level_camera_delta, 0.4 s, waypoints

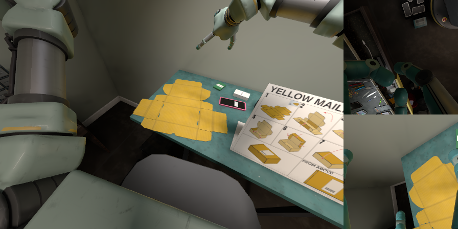R 191 156 588, -1 58 82, 0 82 -58, 142, tips 0 -82 147, 71 41 147, -71 41 147. L -519 207 227, 0 100 0, 96 0 -30, 11, tips 0 -3 146, 16 -9 111, -16 -9 111. Base. Head 17 49. Camera 496, 0 76 66, 100 0 0

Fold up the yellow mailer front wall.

R500499501500500500445t500561508i473487509m526485509 L500499501500500500499t500503501i501500497m499500497 B500500501
